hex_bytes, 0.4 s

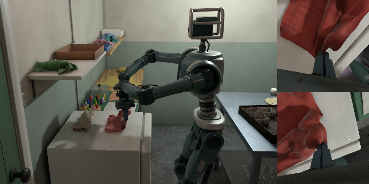R -65 682 1726, 14 99 -1, 27 -3 96, 1. L -77 685 1534, 5 100 0, 95 -5 30, 2. Base. Camera 773, 0 32 95, 100 0 0

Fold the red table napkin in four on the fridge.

93879F7D27F6802AB9FFF8446ED7D783680E51DFFF800800800
